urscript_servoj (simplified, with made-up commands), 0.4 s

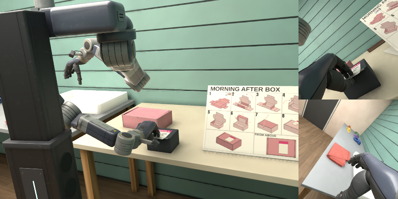R joints -9 63 -48 77 54 -67 -5, 482 211 322, 9 25 -97, 33 91 26, 90, tips 15 -5 124, 20 100 125, 4 100 125, -13 100 122, -27 100 105. L joints -62 34 -60 51 -51 -92 108, 292 -262 83, 69 -16 -71, -69 16 -71, 6, tips 15 -35 125, 21 -55 126, 4 -56 126, -13 -53 121, -28 -53 109. Torso joints 641. Base. Camera -740 -520 532, 94 25 -25, 23 -97 -8
right: servoj([-0.1535, 1.1074, -0.8328, 1.3500, 0.9379, -1.1741, -0.0874])
right: rq_move(16)
right: set_thumb([0.015, -0.005, 0.124])
right: set_index([0.020, 0.100, 0.125])
right: set_middle([0.004, 0.100, 0.125])
right: set_ring([-0.013, 0.100, 0.122])
right: set_little([-0.027, 0.100, 0.105])
left: servoj([-1.0878, 0.5899, -1.0486, 0.8869, -0.8837, -1.5986, 1.8930])
left: rq_move(240)
left: set_thumb([0.015, -0.035, 0.125])
left: set_index([0.021, -0.055, 0.126])
left: set_middle([0.004, -0.056, 0.126])
left: set_ring([-0.013, -0.053, 0.121])
left: set_little([-0.028, -0.053, 0.109])
set_torso([0.641])
set_base([0.000, 0.000, 0.0000])

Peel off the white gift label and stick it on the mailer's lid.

right: servoj([-0.1531, 1.1076, -0.8322, 1.3489, 0.9390, -1.1741, -0.0887])
right: set_thumb([0.014, -0.006, 0.124])
right: set_index([0.021, 0.100, 0.125])
right: set_middle([0.004, 0.099, 0.125])
right: set_little([-0.027, 0.099, 0.105])
left: servoj([-1.0876, 0.5905, -1.0480, 0.8849, -0.8826, -1.5964, 1.8938])
left: rq_move(255)
left: set_thumb([0.017, -0.052, 0.119])
left: set_index([0.020, -0.047, 0.122])
left: set_middle([0.005, -0.051, 0.123])
left: set_ring([-0.012, -0.051, 0.120])
set_base([0.000, 0.000, 0.0002])
